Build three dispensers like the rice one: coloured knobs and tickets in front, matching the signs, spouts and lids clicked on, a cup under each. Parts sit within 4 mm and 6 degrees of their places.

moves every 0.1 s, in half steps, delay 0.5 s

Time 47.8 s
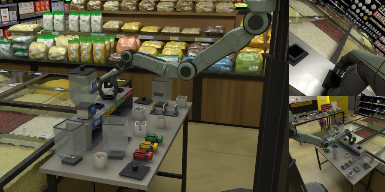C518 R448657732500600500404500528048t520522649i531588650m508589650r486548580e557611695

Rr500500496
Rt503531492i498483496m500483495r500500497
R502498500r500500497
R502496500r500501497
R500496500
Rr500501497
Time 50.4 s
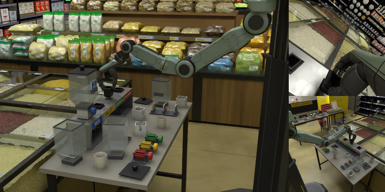C518 R448644732501600501405501531043t519525648i531586650m509588650r486551568e555608695

R500532500
R502530500
R502524500
R500518500
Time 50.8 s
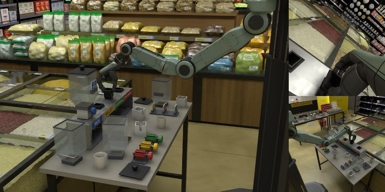C518 R448647732502600502405501532043t519525648i531586650m509588650r486551568e555608694

R500518500
R500520500
R500522500
R502532500
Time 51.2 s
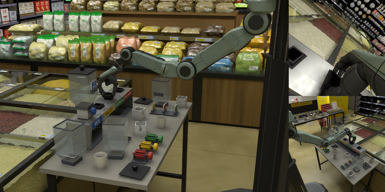C518 R448654732502600502405501531043t519525648i531586650m509587650r486552567e556610694

R502540500
R502546498t503532492m499484495
R502550498
hold
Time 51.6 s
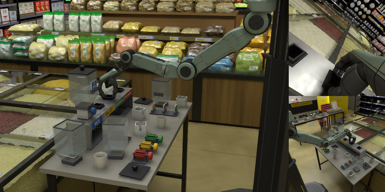C518 R448657732501600502405500531043t520524649i531586650m509587650r486552567e556610694

hold
R504550500
R504552500
hold
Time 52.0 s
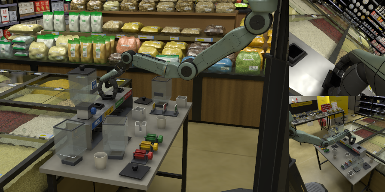C518 R448657732500600503405499531043t519524648i531585649m508586649r486552567e556610694

R504550500
R504534500
R504518500
R502504500
R502494500
R502492500
hold
